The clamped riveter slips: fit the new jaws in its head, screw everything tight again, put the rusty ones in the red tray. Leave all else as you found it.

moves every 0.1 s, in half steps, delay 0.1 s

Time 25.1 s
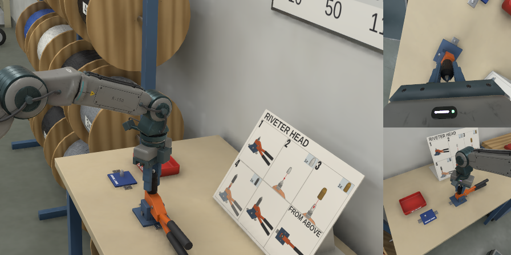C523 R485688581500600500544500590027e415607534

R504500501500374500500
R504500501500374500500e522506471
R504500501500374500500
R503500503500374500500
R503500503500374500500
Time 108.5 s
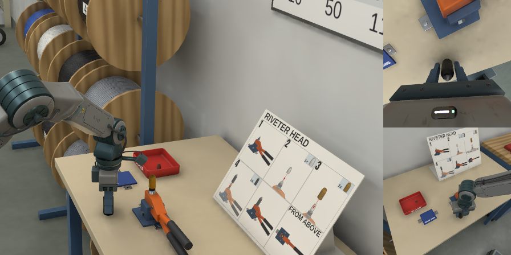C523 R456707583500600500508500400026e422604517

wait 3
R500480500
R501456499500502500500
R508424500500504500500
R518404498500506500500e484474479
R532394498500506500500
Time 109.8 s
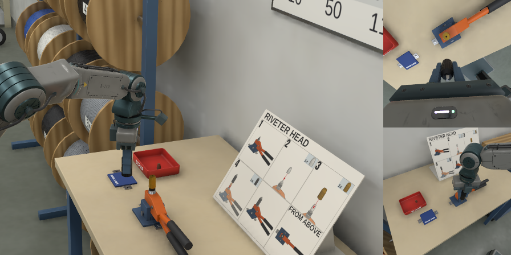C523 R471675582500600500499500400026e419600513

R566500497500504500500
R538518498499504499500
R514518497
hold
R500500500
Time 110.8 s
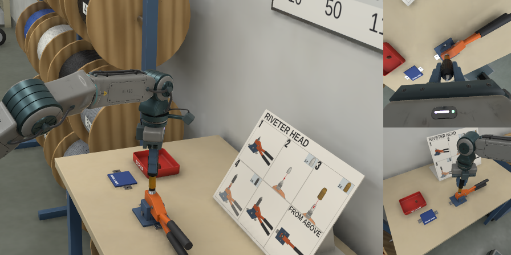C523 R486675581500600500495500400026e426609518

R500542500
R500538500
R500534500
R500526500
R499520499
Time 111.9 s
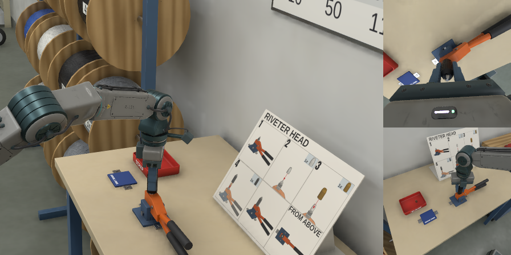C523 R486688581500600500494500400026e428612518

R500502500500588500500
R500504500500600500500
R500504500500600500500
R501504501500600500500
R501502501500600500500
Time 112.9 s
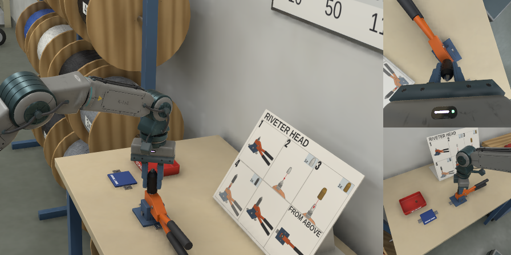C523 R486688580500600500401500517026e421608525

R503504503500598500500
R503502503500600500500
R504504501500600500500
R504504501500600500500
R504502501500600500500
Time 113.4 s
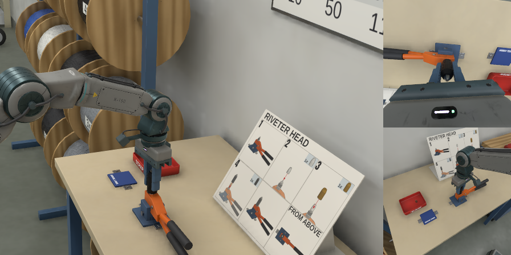C523 R485688581500600500451500587026e417606530

R504502501500600500500
R504504501500600500500
R504502501500600500500
R504502501500600500500
R506504500500600500500
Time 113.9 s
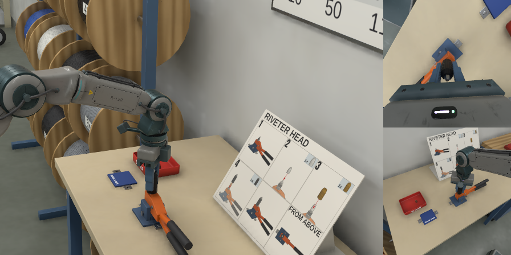C523 R485688581500600500537500593026e414606535

R506504500500600500500
R504502498500600500500
R504502498500600500500
R504504498500600500500
R503504500500600500500
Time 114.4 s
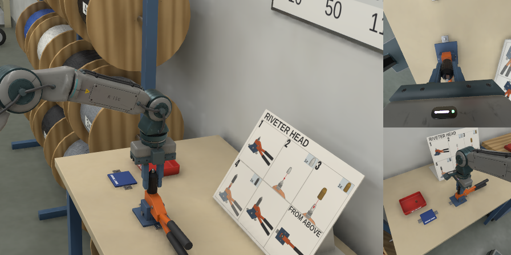C523 R485688581500600500596500529026e411607540

R503504500500594500500
R503504500500564500500
hold
hold
hold
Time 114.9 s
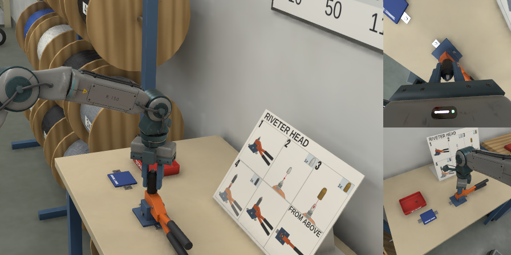C523 R486688581500600500597500475026e409608544

R500500500500500500511
hold
hold
R500500500
R500500500500476500500
R501502499500430500500
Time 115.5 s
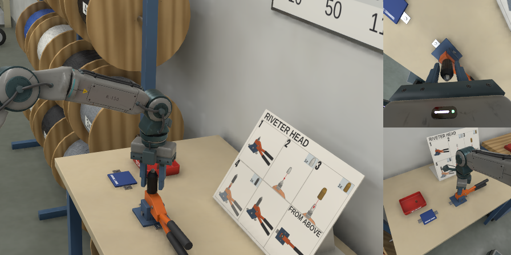C523 R486688581500600500597500475037e409608544

R503502497500392500500
R501500499500378500500
R500500500500376500500
R499500499500374500500
R500500500500374500500
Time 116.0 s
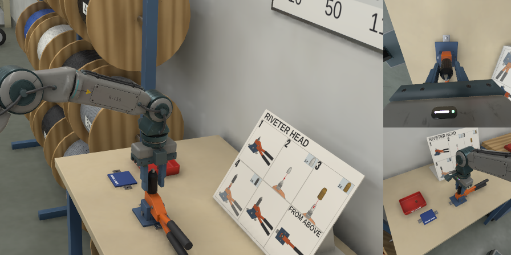C523 R486689581500600500582500558037e412607539

R500498500500376500500
R500498500500376500500
R499500499500374500500
R499500499500374500500
R500500500499376501500
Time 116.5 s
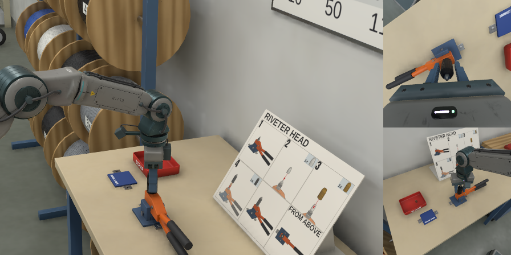C523 R486688581501600500484500599037e415606533

R500500500499376501500
R500500500500374500500
R500498500500374500500
R500498500500376500500
R500502500500376500500
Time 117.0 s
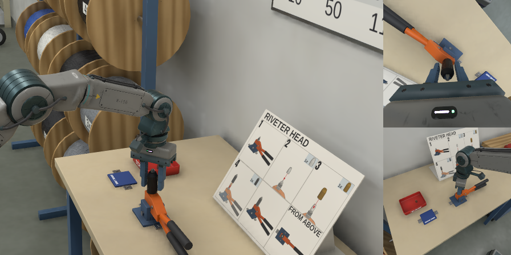C523 R486688581500600500404500528037e420607527

R500500497500376500500
R499498499500374500500
R500498500500374500500
R500500500500374500500
R500500500500376500500e522514474
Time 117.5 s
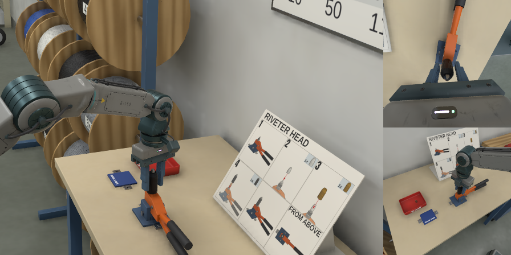C523 R486688581500600500433500426037e424609522

R500500500500398500500
R501500499500444500500
hold
R499500501
hold
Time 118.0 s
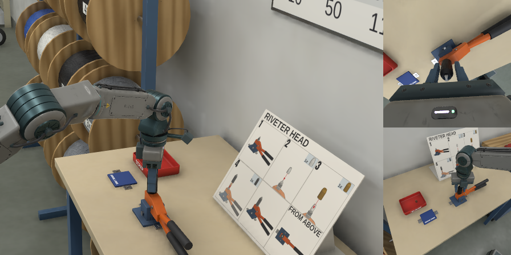C523 R486688581500600500496500400037e427611518

R500500500501500501463
hold
hold
hold
R499500499500524500500
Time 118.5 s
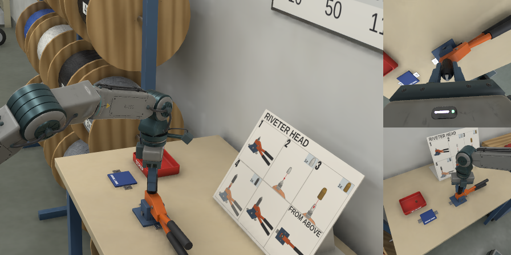C523 R486688581500600500496500400027e427611518

R499500499500570500500
R500500500500608500500
R500500500500624500500
R500500500500626500500
R500500500500626500500
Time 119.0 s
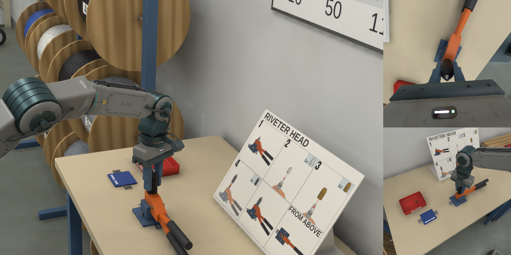C523 R486688581500600501428500431027e425609521

R500500500500626500500
R500500500500624500500
R500500500500624500500
R501500501500626500500
R501500501500626500500
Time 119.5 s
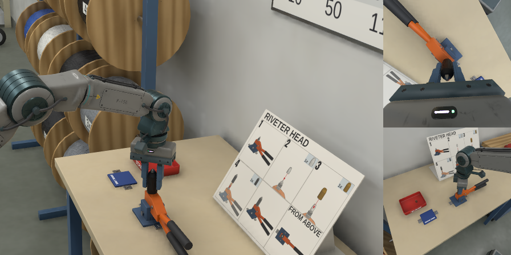C523 R486688581500600500406500534027e420607527

R501500501500626500500
R501500501500624500500
R501500501500624500500
R501500501501626501500
R501500501501626501500
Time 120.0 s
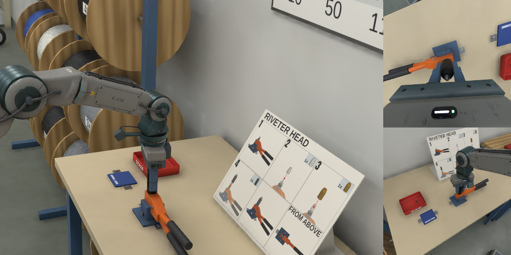C523 R485688581500600500490500599027e415606533

R503500500500626500500
R503500500500624500500
R503500500500624500500
R501500501500626500500
R501500501500626500500
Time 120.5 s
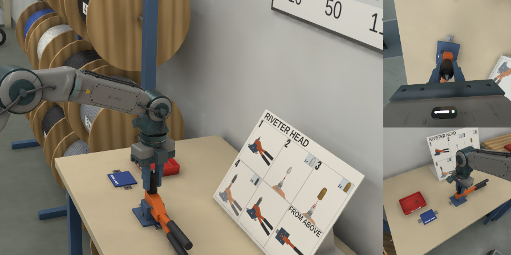C523 R485688581500600500585500553027e411607539

R501500501500624500500
R501500501500602500500
R501500501500556500500
hold
hold
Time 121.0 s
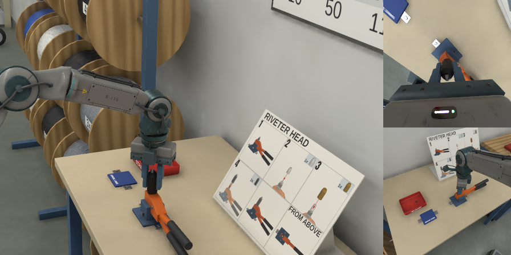C523 R486688581500600500597500475027e408609544

R501500501500500500510
hold
hold
hold
R499500499500494500500
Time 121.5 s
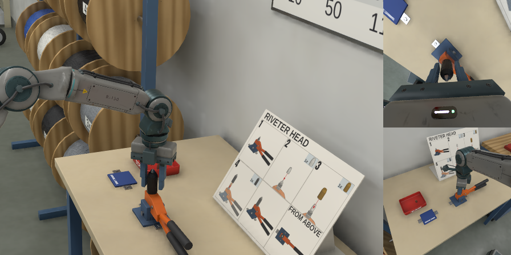C523 R486688581500600500597500474037e408609544

R499500499500454500500
R500500497500408500500
R501500499500382500500e518492470
R500500500500376500500
R500500500500374500500
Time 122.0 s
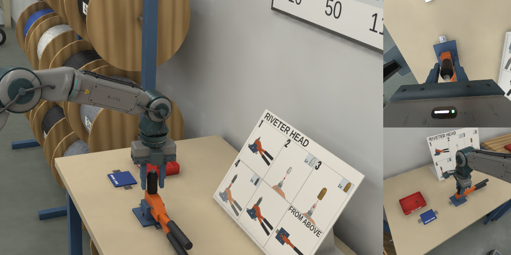C523 R486689581500600500593500538037e410608541

R500500500501374501500
R501500499501374501500
R501498499500376500500
R499500499500376500500
R499500501500374500500
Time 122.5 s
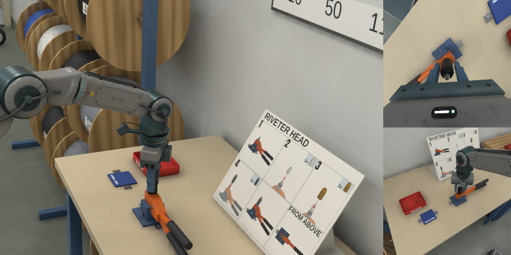C523 R486688581500600500506500600037e415607535

R500500500500374500500
R500500500500376500500
R499500499500376500500
R500500500500374500500
R500500500500374500500
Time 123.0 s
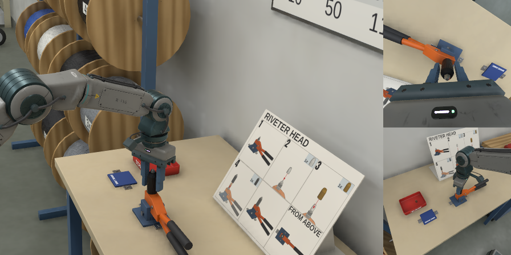C523 R486688581500600500413500549037e419607529

R501500499500376500500
R500500497500376500500
R499500499500374500500
R500500500500374500500
R500500500500376500500
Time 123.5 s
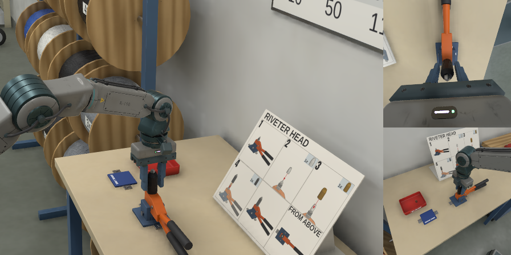C523 R486688581500600500418500443037e423609523

R500500500501376501500
R500500500501380501500
R501500499500420500500
R500500500501466499500
hold
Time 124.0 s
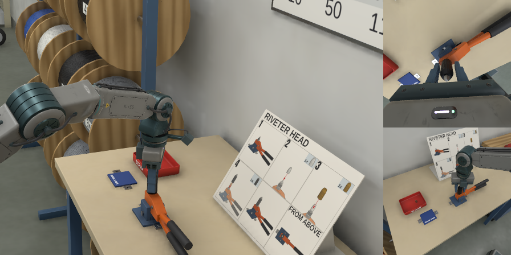C523 R486688580500600500495500400037e427611519

R500500500500500500500
hold
hold
R500498500500500500463
hold
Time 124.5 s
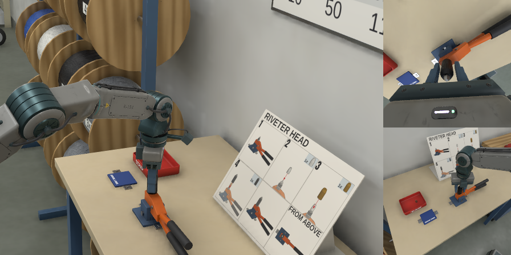C523 R486688581500600500496500400037e427611519

hold
hold
R499500499500506500500
R499500499500546500500e499498501
R499500499500592500500
R499500499500618500500
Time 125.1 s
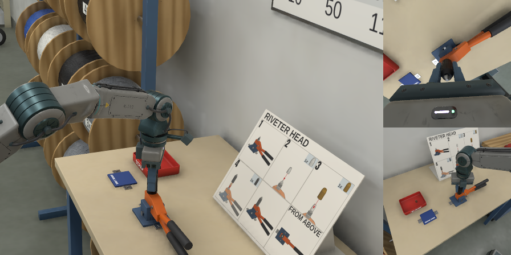C523 R486688581500600500484500401027e427611519

R500500500500624500500
R500500500500626500500
R500500500500626500500
R500500500499626501500
R500500500499626501500
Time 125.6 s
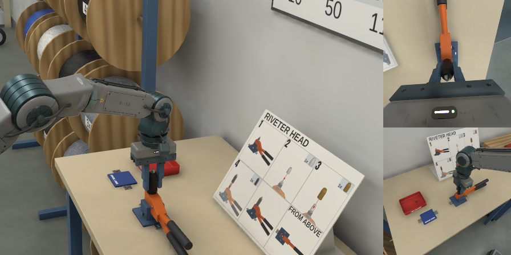C523 R486688581500600501405500469027e422608524

R501500501500626500500
R501500501500624500500
R501500501500624500500
R501500501500626500500
R501500501500626500500
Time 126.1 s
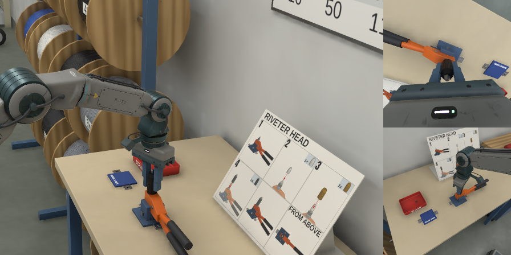C523 R485689581500600500430500572027e417607530

R501500501500624500500
R501500501500624500500
R503500500500626500500
R503500500500626500500
R503500500500626500500
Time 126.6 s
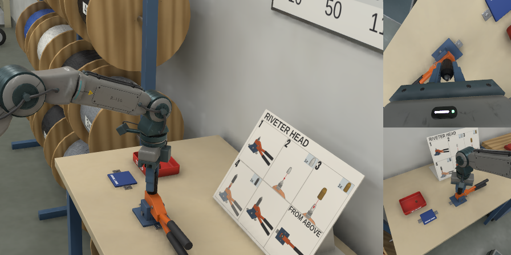C523 R485689581500600500534500594027e413607536

R501500501500624500500
R501500501500624500500
R501500501500626500500
R501500501500620500500e491504516
R500500500500580500500
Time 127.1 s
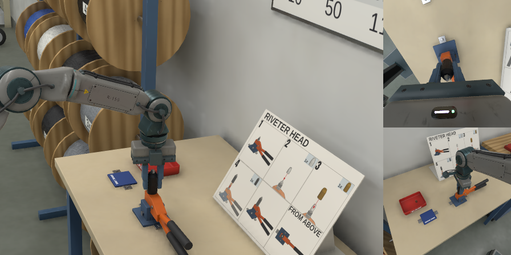C523 R486689581500600500599500510027e409608542

R500500500500534500500
hold
hold
R500500500500500500510
hold
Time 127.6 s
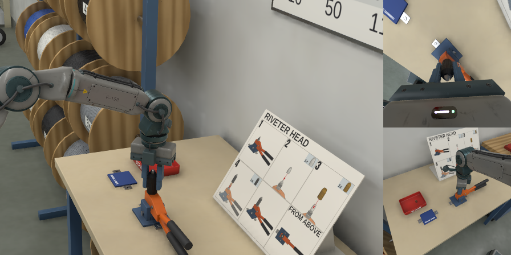C523 R486689581500600500597500474027e409608544

hold
hold
R500500500500494500500
R500500500500454500500
R501500499500408500500
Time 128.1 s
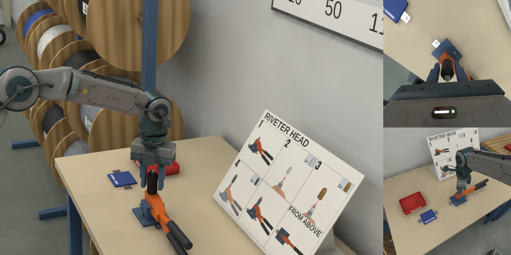C523 R486689581500600500598500478037e409608544

R501498499500382500500
R500498500500376500500
R500500500500374500500
R500502500500374500500
R501500499500374500500
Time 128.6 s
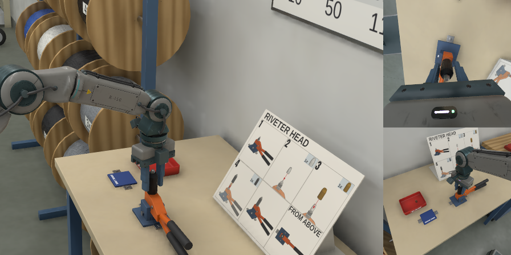C523 R486689581500600500567500574037e412607538

R499500499500376500500
R499500499500376500500
R500500500499374501500
R500498500499374501500
R500500500500376500500
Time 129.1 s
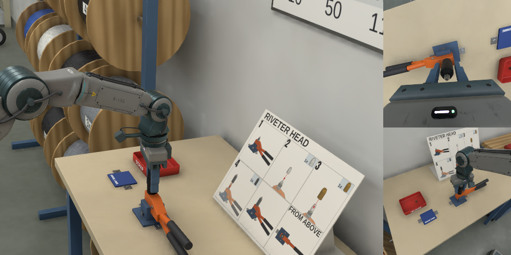C523 R486689581500600500462500592037e416606532

R499500499501376501500
R499500499500374500500
R501500499500374500500
R500500500500376500500
R500500500500376500500
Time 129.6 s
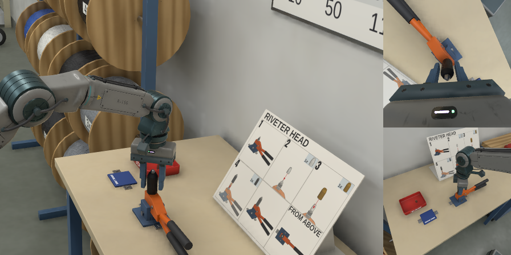C523 R486688581500600500400500506037e420607527

R500500500500374500500
R500500500500374500500
R501500499500376500500
R500500500500376500500
R500500500500380500500e521516475
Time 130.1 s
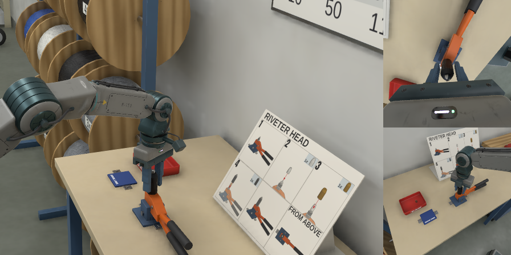C523 R486689581500600500450500413037e425609522

R500500500500420500500
R501500499501466501500
hold
hold
R500500500500502500463
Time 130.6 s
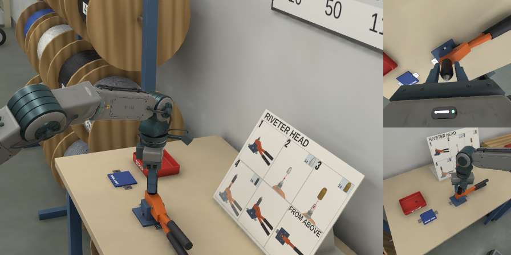C523 R486688581500600500496500400037e428612518

hold
hold
hold
R499500499500506500500
R499500499500546500500
R499500499499592499500
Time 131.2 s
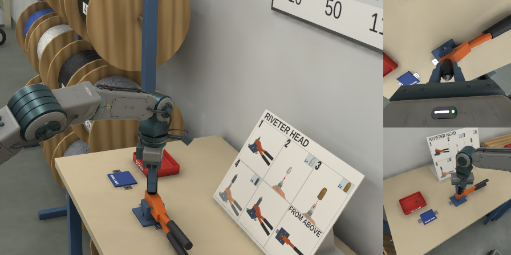C523 R486688581500600500494500400027e428612518

R499500499499618499500
R500500500500624500500
R500500500499626499500
R500500500499626499500
R500500500500626500500
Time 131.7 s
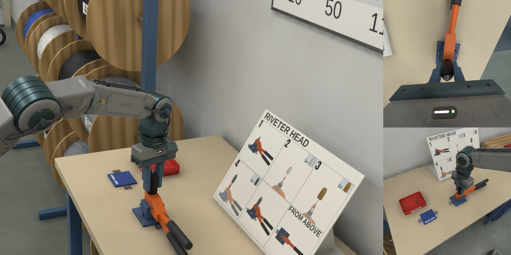C523 R486689581500600501414500448027e423609523

R500500500500624500500
R501500501499624501500
R501500501499626501500
R501500501500626500500
R501500501500626500500
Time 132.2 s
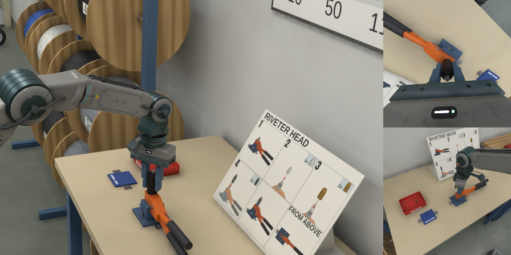C523 R485689581500600500416500555027e419607529

R501500501500624500500
R501500501500624500500
R501500501500624500500
R503500500500624500500
R503500500500606500500
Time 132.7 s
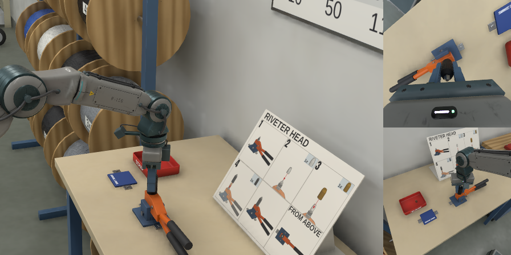C523 R485689581500600500512500599027e414606535

R503500500500582500500
R503500500500562500500
R503500500500550500500
R503500500500538500500
R501500501500530500500
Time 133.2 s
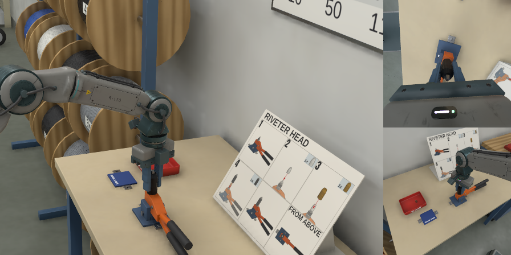C523 R486689581500600500574500567027e412607539

R501500501500520500500
R501500501500510500500
R501500501500506500500
R501500501500506500500
R501500501500506500500
